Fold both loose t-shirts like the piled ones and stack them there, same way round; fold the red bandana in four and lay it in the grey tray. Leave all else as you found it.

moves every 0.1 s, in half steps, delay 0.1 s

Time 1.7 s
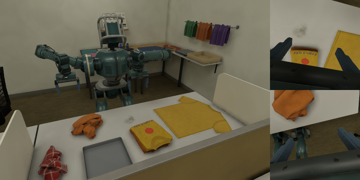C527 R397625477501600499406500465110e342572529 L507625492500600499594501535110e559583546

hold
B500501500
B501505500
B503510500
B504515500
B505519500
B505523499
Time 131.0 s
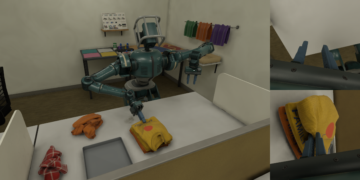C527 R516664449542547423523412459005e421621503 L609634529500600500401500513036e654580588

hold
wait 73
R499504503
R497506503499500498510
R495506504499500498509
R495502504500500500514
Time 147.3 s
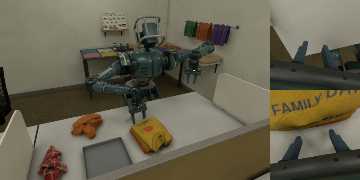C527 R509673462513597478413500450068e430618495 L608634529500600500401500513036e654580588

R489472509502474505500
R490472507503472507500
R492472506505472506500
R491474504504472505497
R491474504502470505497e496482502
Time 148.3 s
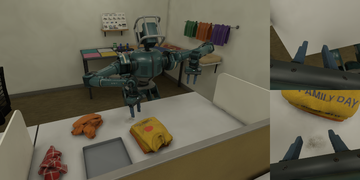C527 R504659466511599489449496414065e427611496 L609634529500600500401500513036e654580588

R492478501503472507500
R494480501503472507497
R494482501502470505500
R495482502504470505500
R494484501503472507500
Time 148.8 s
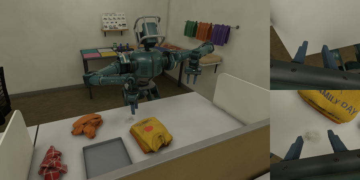C527 R502653466508600494475496403062e428609496 L609634529500600500401500513036e654580588

R494484501503472507500
R494486501502472505500
R494488501502470505497
R496490500503470507500
R497492499503472507500
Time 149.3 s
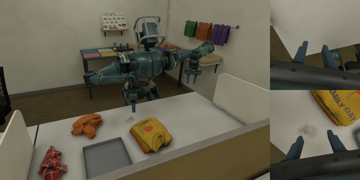C527 R500650467503600498502498400059e429608495 L608634529500600500401500513036e654580588

R497494499502476505500e507492497
R496496500502482504500
R498498501
hold
hold
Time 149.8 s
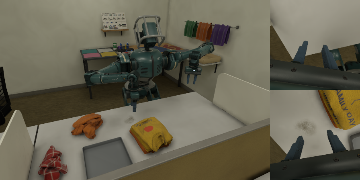C527 R499648467499600500518500402059e431607493 L609634529500600500401500513036e654580588

hold
B500499500
B500497500
B499494500
B498490500
B498486500
B498482500
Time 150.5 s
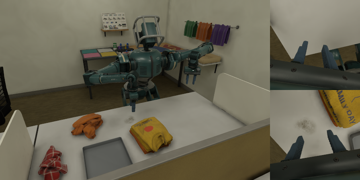C527 R497648466499600500518500402059e429607493 L606634529500600500401500513036e652580588

B498479500
B497476500
B496474500
B496471500
B496469500
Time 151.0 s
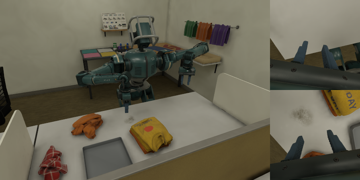C527 R486648464499600500518500402059e417607490 L595634526500600500401500513036e641580585

B496467501
B495465501
B495464500
B495462500
B495461500
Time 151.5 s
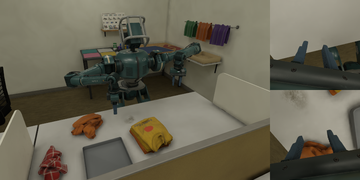C527 R468648460499600500518500402059e400607486 L577634522500600500401500513036e623580581

B495460500
B495460500
B495460500
B494461500
B494462500
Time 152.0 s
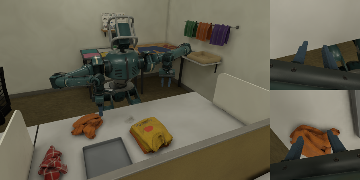C527 R447648455499600500518500402059e379607481 L556634517500600500401500513036e602580577

B495462501
B496464501
B496465500
B495467500
B496469500
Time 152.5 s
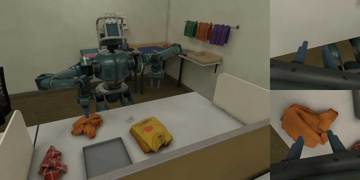C527 R428648450499600500518500402059e360607477 L537634513500600500401500513036e583580572

B496472500
B497475500
B497477500
B497480500
B498483500
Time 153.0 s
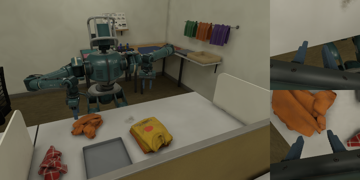C527 R414648447499600500518500402059e345607474 L523634510500600500401500513036e568580569

B498487500
B499490500
B499494500
hold
hold
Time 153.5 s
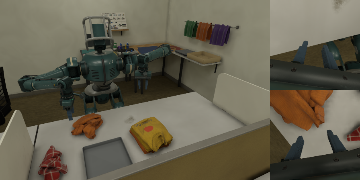C527 R407648446499600500518500402059e339607472 L516634508500600500401500513036e562580568

hold
hold
hold
R501504497502498495497
R501508497503494488494
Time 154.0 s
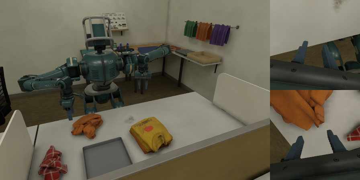C527 R407648446500600500518500402059e339607472 L516634509500600500401500513036e562580568

R500514496506492480500
R502516495509490476496
R503518492508488474500
R504518494508488474495
R502516495510488474500
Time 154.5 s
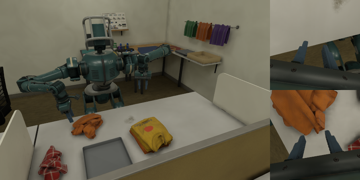C527 R408652444519598507527502404045e333610476 L516634509500600500401500513036e562580568

R504516494510488474496
R504516494508488473500
R502516495508488473496
R499514494508488474500
R501514493509488476500
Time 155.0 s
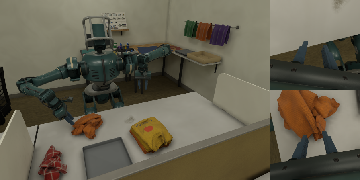C527 R408657443541590518538501408036e329614481 L516634509500600500401500513036e562580568

R502512495508490479500
R503510497505494482500
hold
R500500500501500497497
hold
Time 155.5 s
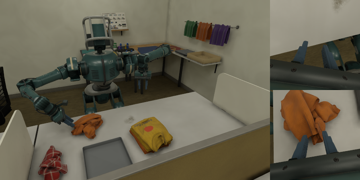C527 R409659442552582525544499410036e328616482 L516634509500600500401500513036e562580568

hold
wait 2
R501506502
R503512503500498500496
R506520504
R507524506501498502495
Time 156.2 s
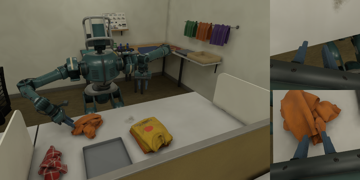C527 R409661442552582525545500410029e328617482 L516634509500600500401500513036e562580568

R510524507
R512522508
R512522508
R511520506
R511518506
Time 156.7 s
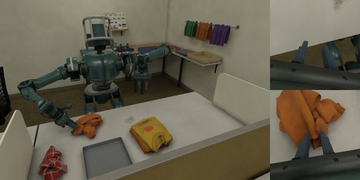C527 R412667444551582526545501411027e329619481 L516634509500600500401500513036e562580568

R509514505
hold
hold
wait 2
R500500500500500500493
hold
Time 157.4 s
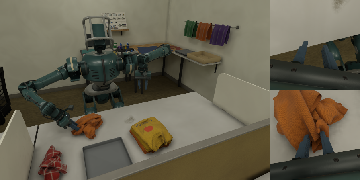C527 R413669444551582526545500411027e330620481 L516634509500600500401500513036e562580568

hold
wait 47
R500500500500500500490
R500500500500500500490
hold
hold
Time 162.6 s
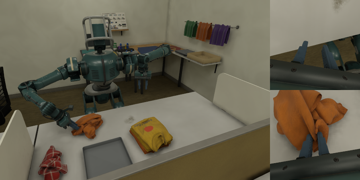C527 R413669444551582526545500411010e330620481 L516634509500600500401500513036e562580568

R500500500500500500497
hold
hold
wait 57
R503486501e499488498
R505470502
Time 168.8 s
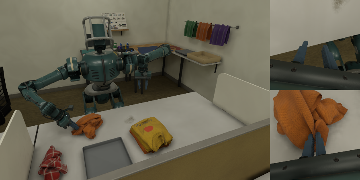C527 R413669444551582526545500411006e330620481 L516634509500600500401500513036e562580568

R506454504
R507446506
R510440507499502498500
R512440508
R512440508
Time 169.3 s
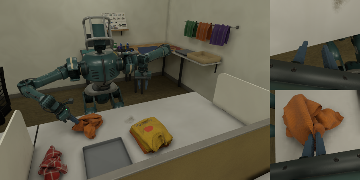C527 R415657446551582526545500411006e330616480 L516634509500600500401500513036e562580568

R515442509
R515442509501500497500
R517442510502500495500
R519444513504500494500
R522444514504500494500e506480493
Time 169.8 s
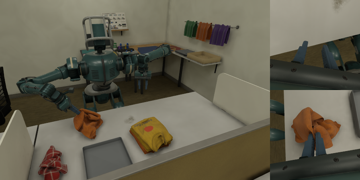C527 R419641448553581526544500410006e331613478 L516634509500600500401500513036e562580568

R522444514504500494500e508480492
R524444515503500492500
R524444515503500492500
R525444517504500494500
R527444516504500494500
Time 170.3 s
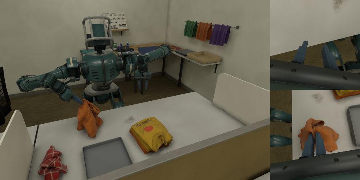C527 R425626452558576528544500410006e334609476 L516634509500600500401500513036e562580568

R527446516504500494500
R527446516503500492500
R527446516503500492500
R527444516505500491500
R527444516506500489500
